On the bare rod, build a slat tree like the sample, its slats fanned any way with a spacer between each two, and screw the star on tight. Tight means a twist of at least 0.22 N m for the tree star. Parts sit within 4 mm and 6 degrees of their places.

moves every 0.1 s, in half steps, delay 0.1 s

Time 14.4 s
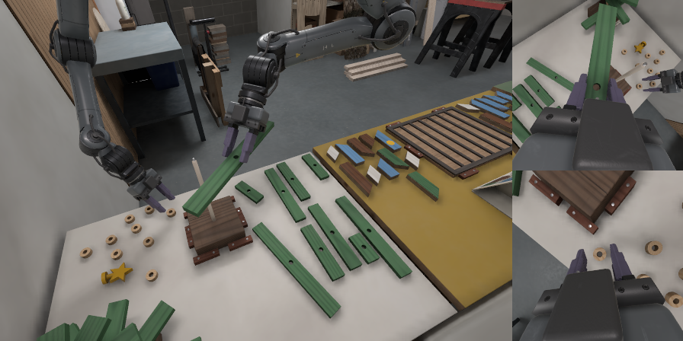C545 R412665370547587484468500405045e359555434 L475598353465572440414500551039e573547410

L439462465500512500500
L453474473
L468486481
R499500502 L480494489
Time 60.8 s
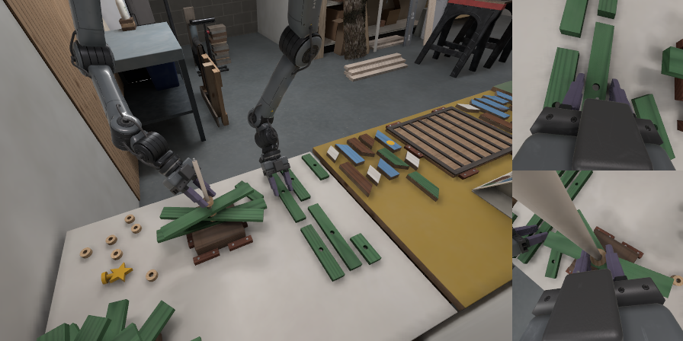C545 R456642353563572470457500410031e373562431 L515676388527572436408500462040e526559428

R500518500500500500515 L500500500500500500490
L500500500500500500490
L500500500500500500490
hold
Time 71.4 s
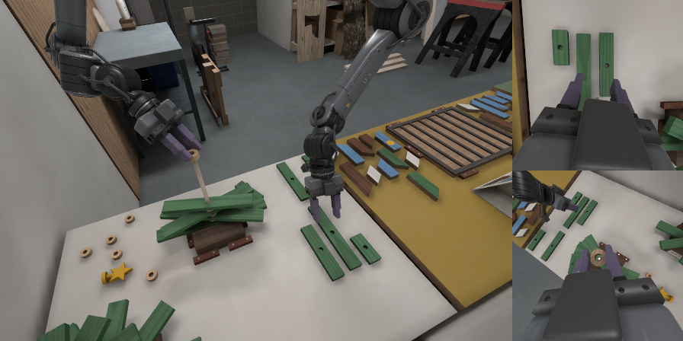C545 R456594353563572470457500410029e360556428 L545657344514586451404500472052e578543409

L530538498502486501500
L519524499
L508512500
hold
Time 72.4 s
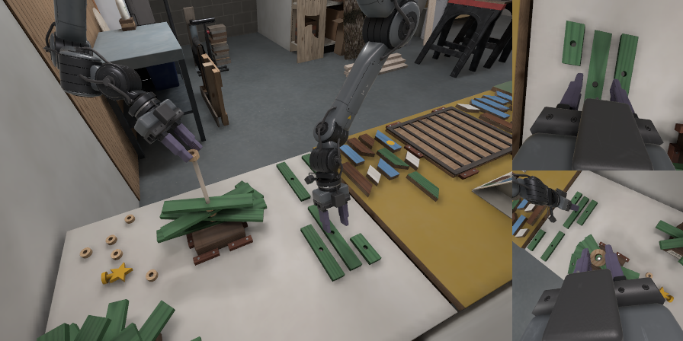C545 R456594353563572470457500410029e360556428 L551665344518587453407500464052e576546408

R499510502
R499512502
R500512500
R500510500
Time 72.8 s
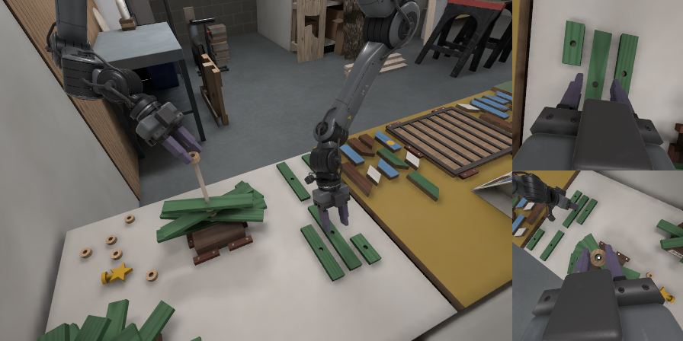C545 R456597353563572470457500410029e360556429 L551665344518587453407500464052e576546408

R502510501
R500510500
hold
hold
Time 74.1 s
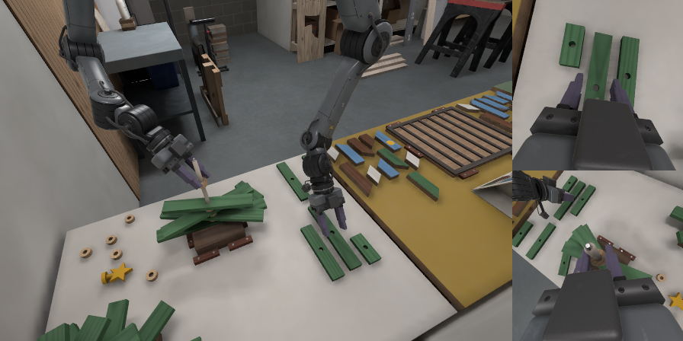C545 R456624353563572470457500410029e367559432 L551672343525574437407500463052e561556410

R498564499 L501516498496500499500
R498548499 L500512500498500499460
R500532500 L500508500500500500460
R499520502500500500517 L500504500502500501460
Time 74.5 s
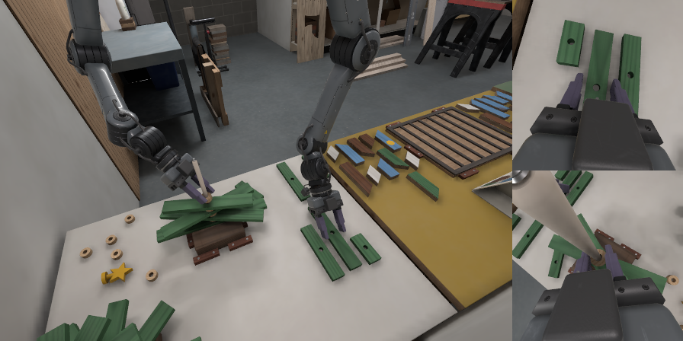C545 R456637353563572470457500410029e371561431 L551675343525572435407500463052e557558409

hold
R500502500 L500500500500500500460
hold
hold
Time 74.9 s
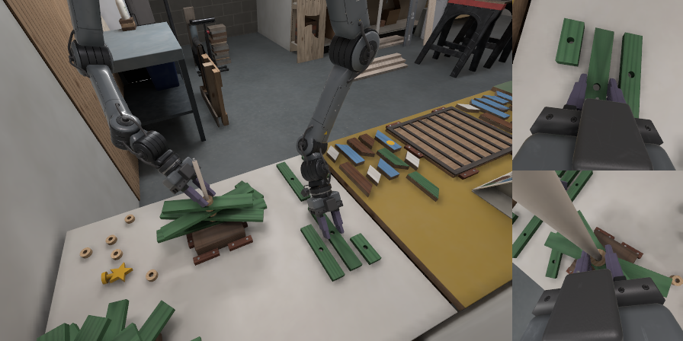C545 R456639353563572470457500410041e371561431 L551676343525572436407500463039e557558408

hold
hold
hold
R489490503 L500488500
R473480507 L496472501
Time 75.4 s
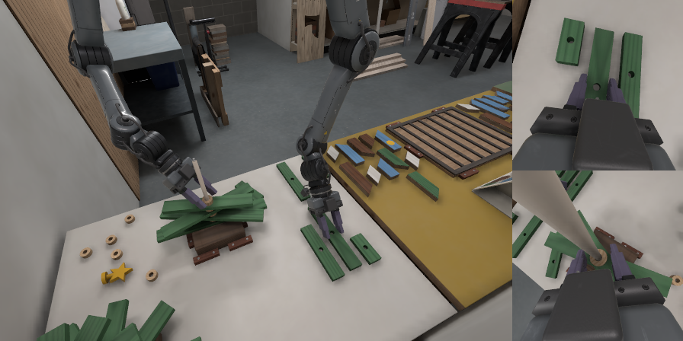C545 R455638353563572470457500410046e370561432 L551675343525572436407500463039e558557409

R446470510499502502500 L485450502
R421466510501506502500 L473430501500504500500e548468515
R405474500503514503500 L458418503500510500500e551464511
R402488486503522503500 L445412504498516499500e544466512
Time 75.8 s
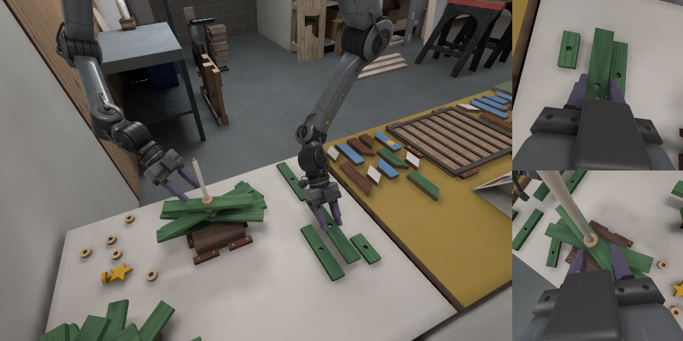C545 R439632355560573467452500412046e360554437 L545660344523573435406500467039e568550412

R401500476503530505500 L434414505498522499500
R402508470504532507500 L429416504498524499500
R408514465506534508500 L427418503498526499500
R411520462506534508500 L422422504500526500500
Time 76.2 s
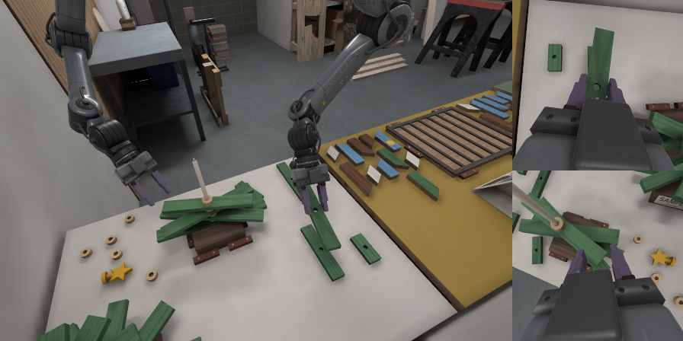C545 R418633348547577457433500426046e354550441 L530642345512572432401500484039e576544414

R417524463507534506500 L420424506500528500500
R419526462507534506500 L417426507500530500500
R423530463507534506500 L417428507498530499500e511494490
R422534465507534506500 L417428507498530501500
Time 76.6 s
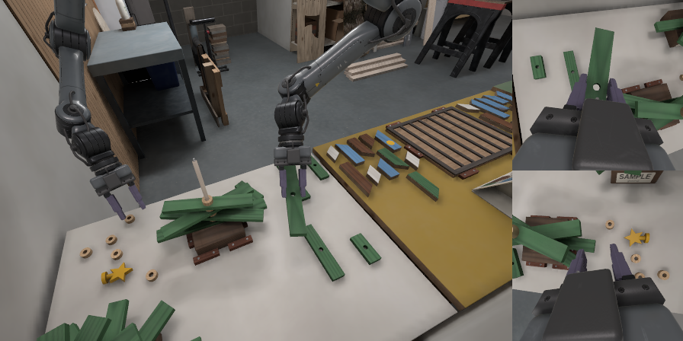C545 R400639340532581451416500446046e355551440 L512625347497573431400501505039e578542413

R421542464507534504500 L415428506499530502500
R423550463507534504500 L413432508500530500500
R430562467507532504500 L414432506500530500500
R441570474507528504500 L413432508500528500500
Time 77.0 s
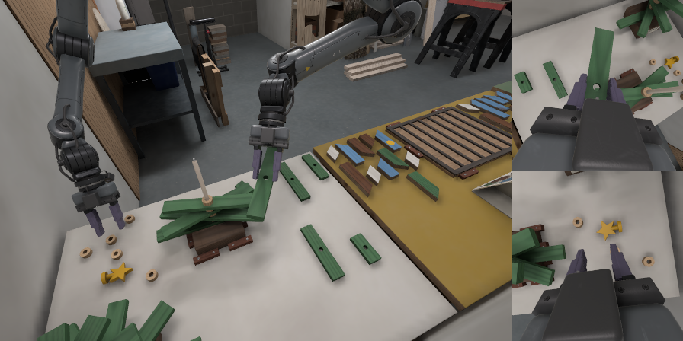C545 R383650333517585450405500469046e360555434 L493609348481573434404500528039e577543413

R459568483506522502500 L413434508500526500500
R476560489504516501500 L411436507499526502500
R488544497 L411440509499524502500
R498526499501502502500 L413446508498520499500e427540518
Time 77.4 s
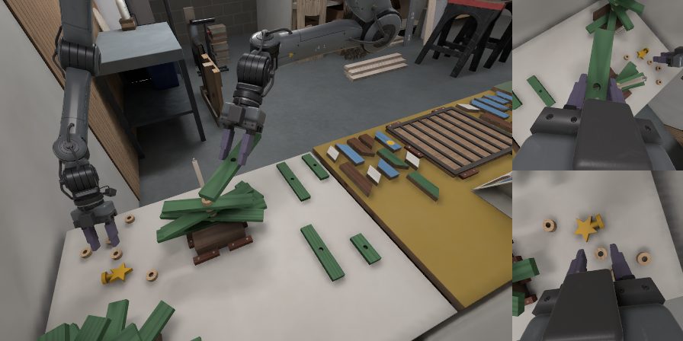C545 R377663330510586451402501480046e366559426 L474595350468572439411500546039e567550417

R498510501 L415462508500516500500e421540516
R498502499 L422480506500514500500
L436500506500508500500
L451514506
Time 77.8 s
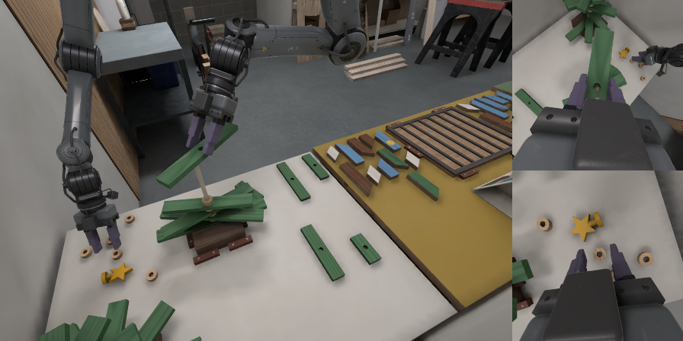C545 R376665330509587451402500481046e367559425 L457591352463572442416500555039e550557420

L470518502
L489518501
hold
L500502500
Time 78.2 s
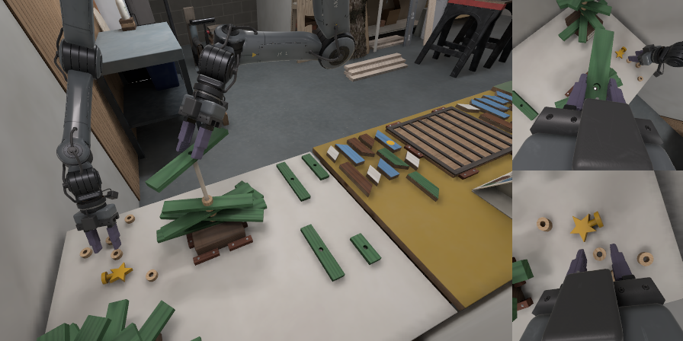C545 R377665330509587451402500481046e367559425 L453594352462572442416500555039e547558420

hold
hold
hold
L502502501
L501504502
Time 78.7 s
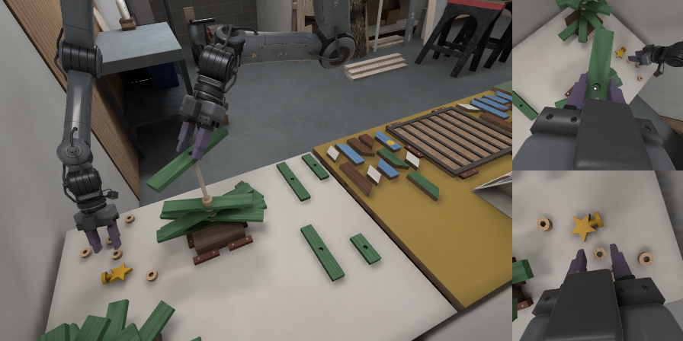C545 R377665330509587451402500481046e367559425 L453594352462572442416500555039e547558420

L502506501
L500510500
L500512500
L500510500
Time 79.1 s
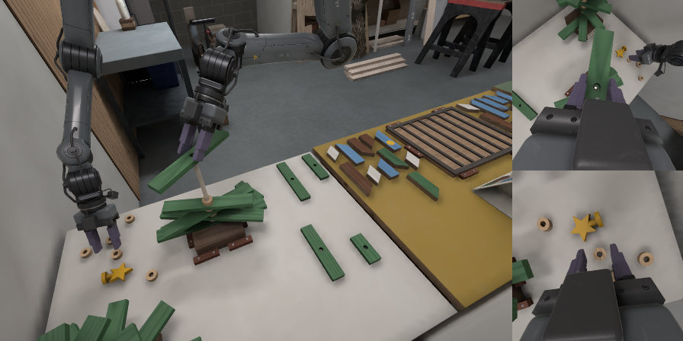C545 R377665330509587451402500481046e367559425 L453596353462572442416500555039e548558419

L500510500
L500510500500502500500
L500508500
hold
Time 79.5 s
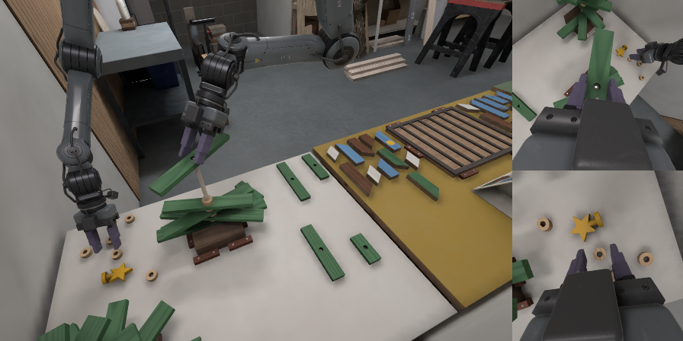C545 R377665330509587451402500481046e367559425 L453598353462572442417500555039e550558418

hold
R500502500498500499500 L500502500
R501508498494500498500 L500512500
R501516498488500497500 L500528500
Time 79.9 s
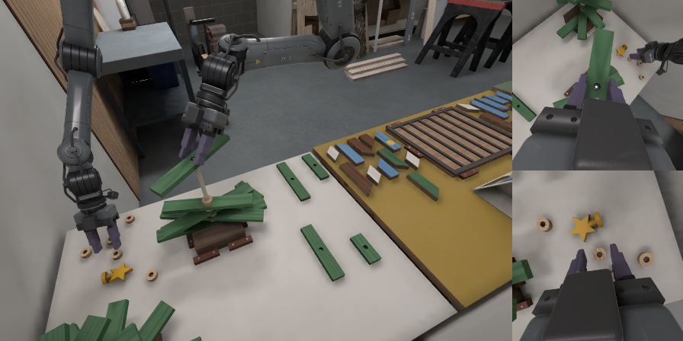C545 R377666330510586449402500481046e367559425 L453600353462572442417500555039e550558418

R501522496481500495500 L500552500
R501526498476500496500 L500574500
R500524500478500496500 L500586500
R500520500482500497500 L500590500
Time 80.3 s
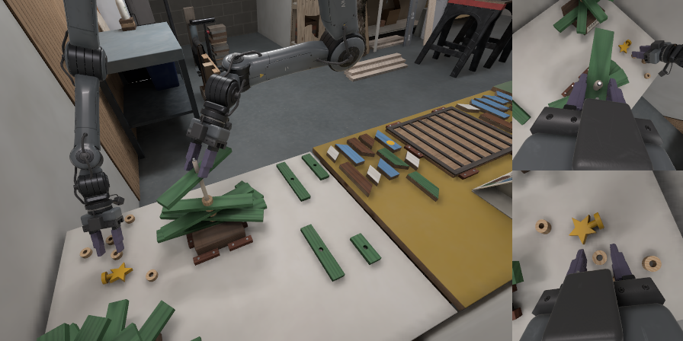C545 R377671330513577437402500481046e371561424 L453615352462572442417500555039e552559414

R498518499486502498500 L500582500e497508481
R500518500492500498500 L500570500e494508482
R501516498 L500558500
R501512498500500500460 L500544500
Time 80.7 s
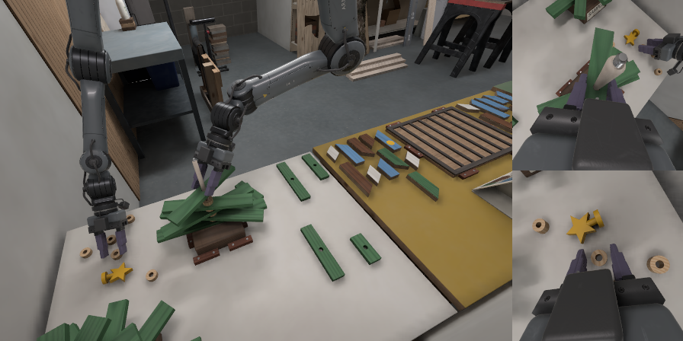C545 R377675329514572432402500481046e375562420 L453631352462572442417500555039e550560411

R500508500500500500460 L500528500
R499504502500500500460 L500518500500500500513
R499502502
R500502500500500500463
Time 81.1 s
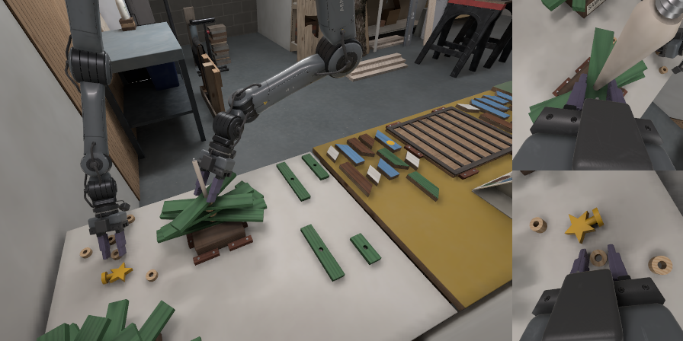C545 R377676329513572432402500481029e376562419 L453635353462572442417500555042e549561410

R500502500
hold
hold
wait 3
R502488501 L508490510
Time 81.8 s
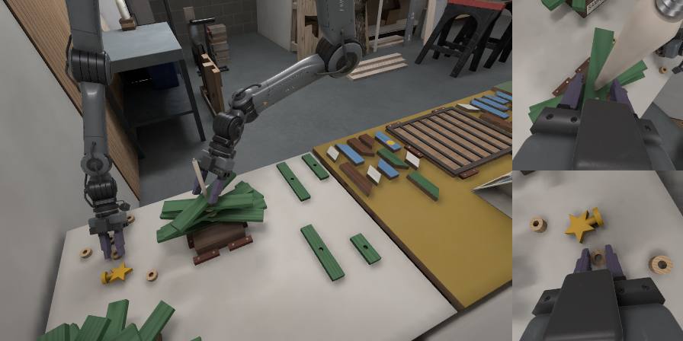C545 R377676329514572432402500481029e376563419 L453635352462572442417500555052e549561410

R504472501 L518478526
R511448505500498500500 L537468549500498500500
R523426508500492500500 L551462563501492498500
R536412512500486500500 L566468571505484497500
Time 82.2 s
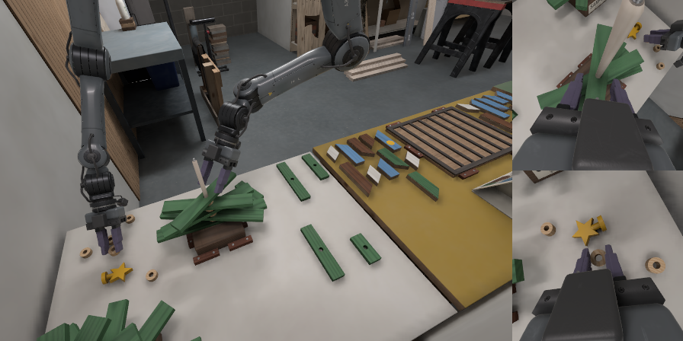C545 R379665330515572432402500478028e370561431 L460629362464573442415500553052e556556417

R546406512498482499500e450470557 L572482571505476497500
R558406514498478499500 L577498568505470497500
R561410518500474500500 L580512567507466498500e509468550
R565412519501472498500 L580526558507464496500e503474542
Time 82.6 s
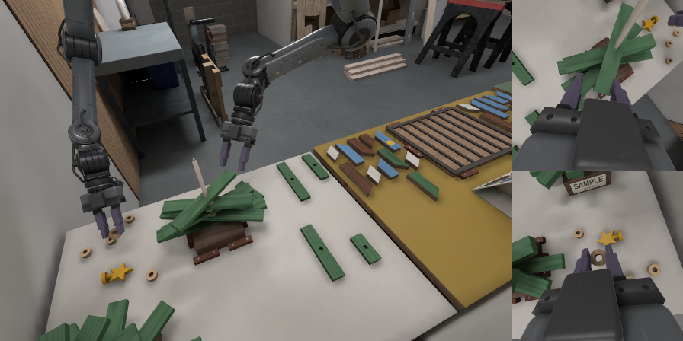C545 R391644334525572435407499463028e359554442 L477627377478576439406499534052e561548429

R570414519501470498500 L575534551507464496500e496478538
R572416519500468500500 L572540548509464498500
R573418521498468499500 L571544544509464498500
R575418522499470498500 L572550542509464498500
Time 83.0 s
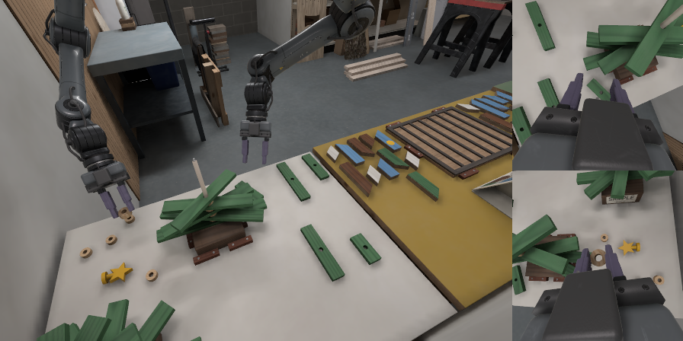C545 R407626338539572443418499443028e352548444 L493636388495580441400500508052e560543436

R575420522501470498500 L570554539508464500500
R575422520500468500500 L571558537508466500500
R575422520500468500500 L571562537510466501500
R577424523501470498500 L571566536510468501500
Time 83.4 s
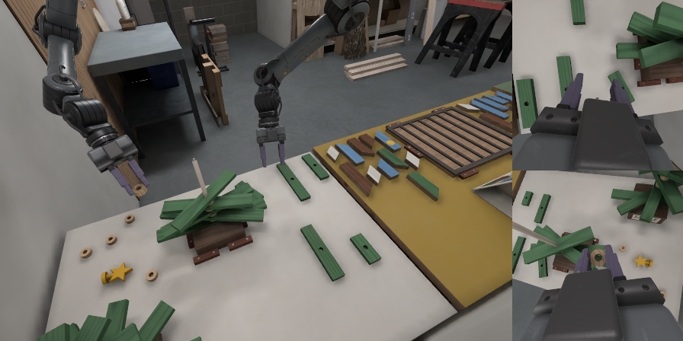C545 R423608343552572453433499425028e349546440 L509649396510584447402500481052e557542440

R579426523501472498500 L569568535508470502500
R583430524500474500500 L558560530506476502500
R583438524500476500500 L546550523504484501500e492510492
R577458523500482500500 L531534515504492501500
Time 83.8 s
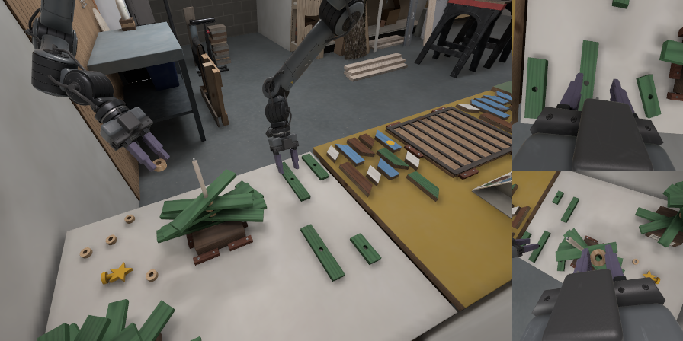C545 R441593349560572464449499414028e350549431 L522662403519586453407500463052e554544440

R571478521502486499500 L519520507
R561500518502490499500 L509510505
R548514513500494500500 L504504501500500500500
R530520510 L500500500
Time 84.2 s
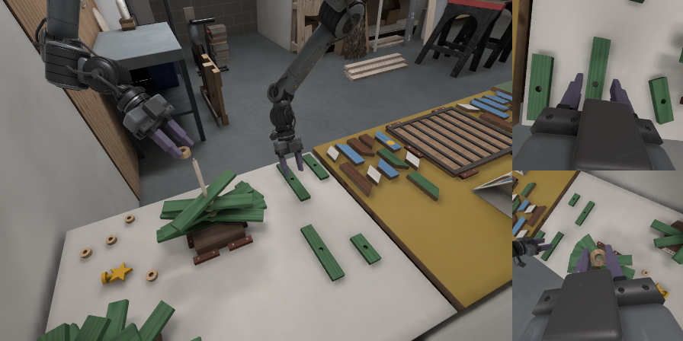C545 R455591353563572470456500410028e357554426 L525665404519587454407500462052e555544439

R513518506
R502510501
hold
hold
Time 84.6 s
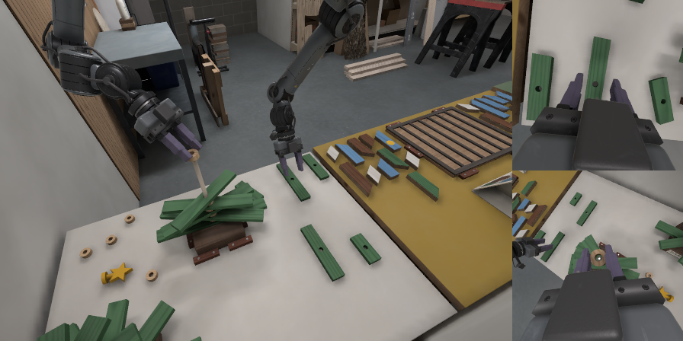C545 R456594353563572470456500410028e359555427 L525665404519587454407500462052e554544439

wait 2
R500502500
R499506502
R499510502
R500512500
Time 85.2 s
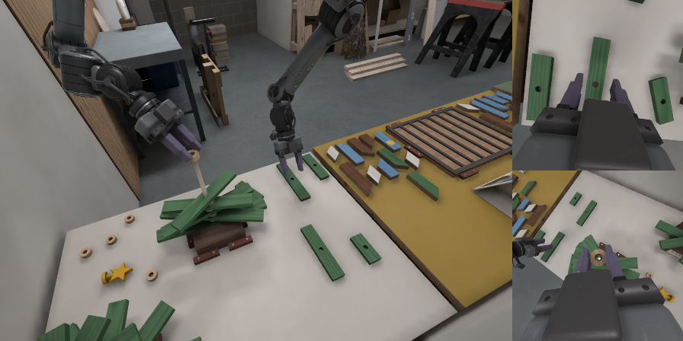C545 R456595353563572470456500410028e359555428 L525665404519587454407500462052e554544439

R500512500
R500510500
R500510500
R500510500
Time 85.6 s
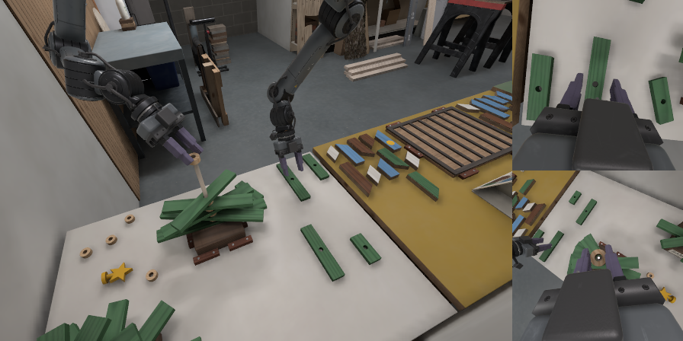C545 R456598353563572469456500410028e359555428 L525665404519587454407500462052e554544439

R500506500
hold
hold
R500516500 L501508498495500497500
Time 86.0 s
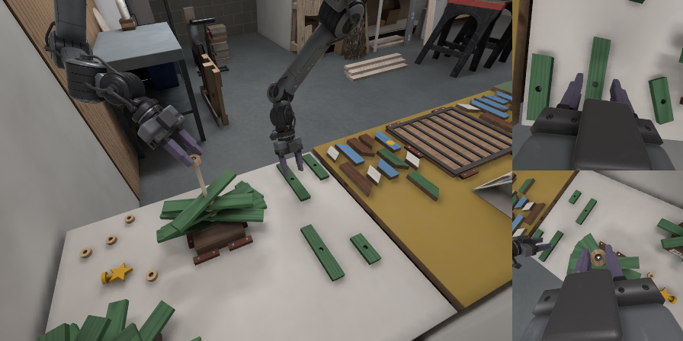C545 R456598353563572470456500410028e360555429 L525665404519587454407500462052e554544439

R500538500 L501516498489498495500
R500566500 L500522500483498493500
R500588500 L502524499478500490500
R500596500 L502522499478500490500
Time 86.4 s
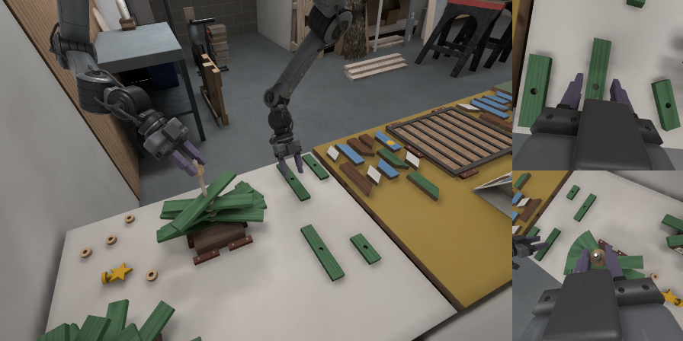C545 R457612353563572470457500410029e362557431 L525670404524579443408500462052e543550438

R498588499 L498518499483500493500
R498572499 L500518500489500495500
R499558502 L500520500493500496500
R499540502 L498516499
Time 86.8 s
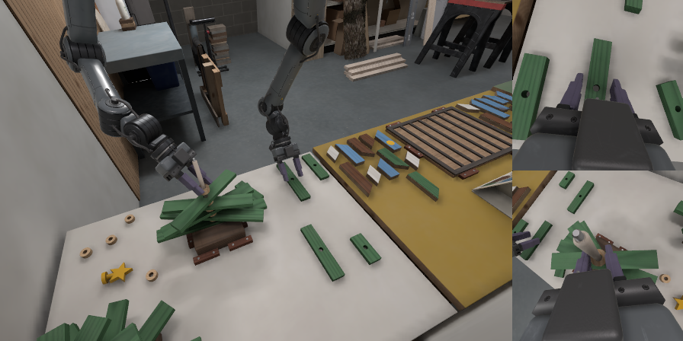C545 R456629353563572470456500410028e367559432 L525674404527572436408500462052e529555435

R500522500500500500517 L500512500500498500460
R500510500 L502508501502498501460
L500506500500500500460
hold
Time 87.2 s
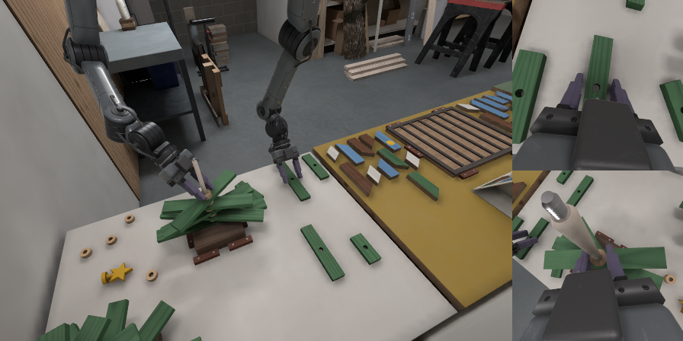C545 R456632353563571470457500410045e368559432 L525676403527572436408500461052e525556433

hold
L500500500500500500460
hold
hold
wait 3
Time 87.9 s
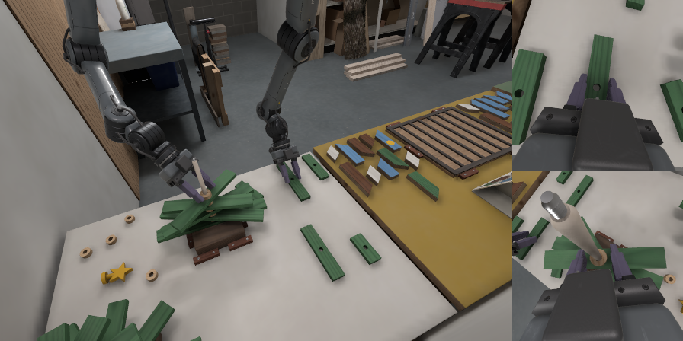C545 R456632353563572470456500410045e368559432 L525676404527572436408500461039e525556433

R488492505 L501488498
R470486511 L499472498
R443488518 L493450496
R420494520499502502500 L484430490500504500500
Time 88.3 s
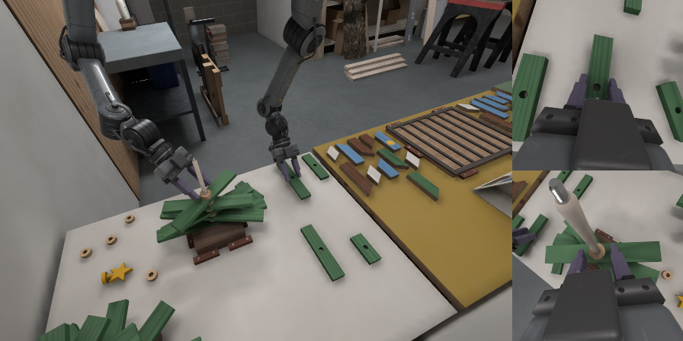C545 R450630356563572470456500410045e362556435 L525670403527572436408500461039e533553437

R406506518501506504500 L474414483500510500500e583462524
R404520518505510505500 L467408477500516500500
R405532514505514505500 L462408471498522499500
R406540512504516507500 L455408465498524499500
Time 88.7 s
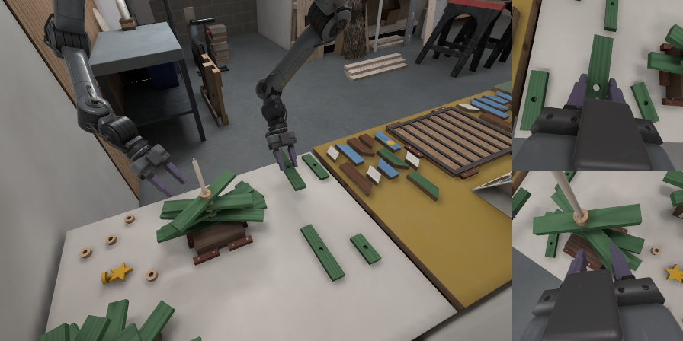C545 R428633359558575467450500413045e353549441 L518650398520573434404500472039e551544441

R406544510506518510500 L453410465498526499500
R407546506506518510500 L450412462498528501500
R409550507506518510500 L449414459498528501500e547486479
R409552507508518510500 L445416458498530499500e542492476
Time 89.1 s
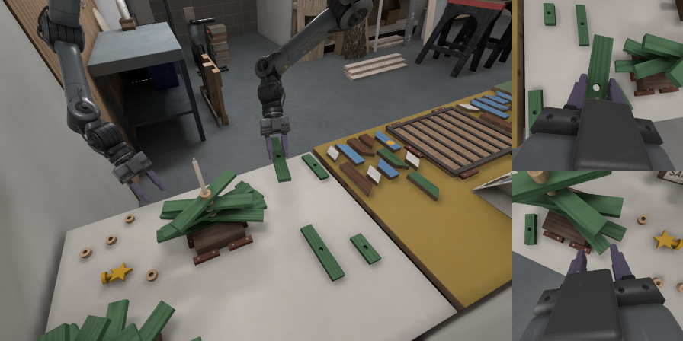C545 R408644362547580463439500421045e350546444 L507631391506573432400500491039e563539439

R409554507508518508500 L443418458496532499500e535492476
R412554505506518508500 L443418458498532501500e531494477
R415554506506516508500 L442420455498530501500e525498476
R420554506506514508500 L440422455498530499500
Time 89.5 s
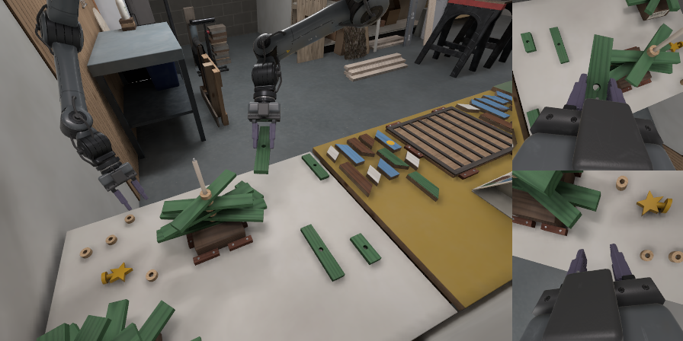C545 R389656363538585462429500430045e349546444 L494613381490572432401500515039e570538434

R429546502505510505500 L435426456498530499500
R443536503503508503500 L436430454498530501500
R462524502 L432434451499528502500
R479516501 L429442448500526500500
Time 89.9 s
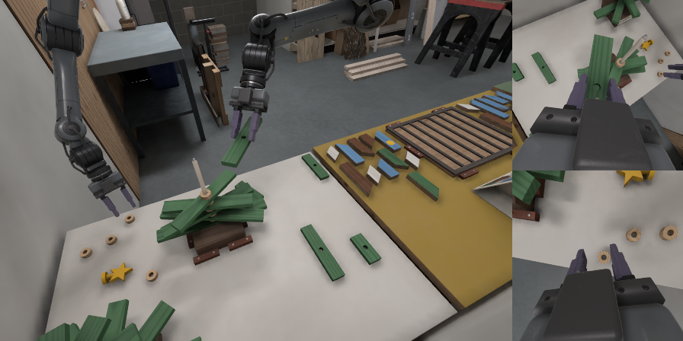C545 R376664364533586462425500434045e350547440 L480597371475572435407500537039e569541430

R489508501 L423456446500524500500
L422470444499522502500
L424486444499518502500e440554468
L431500448500514500500e442550462
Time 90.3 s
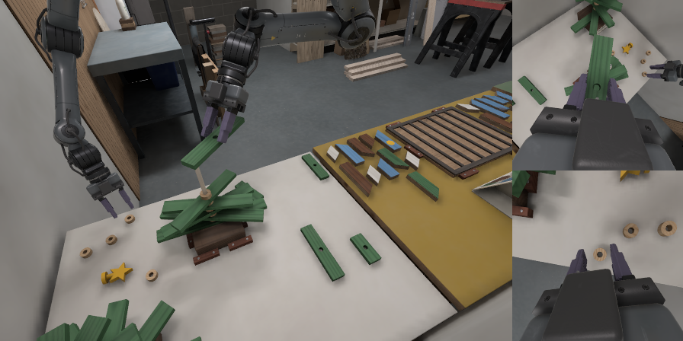C545 R375665364533586462425500434045e351548440 L463590359464572440414500552039e557551426

L442510460500510500500
L458516470
L477518484
L489516493
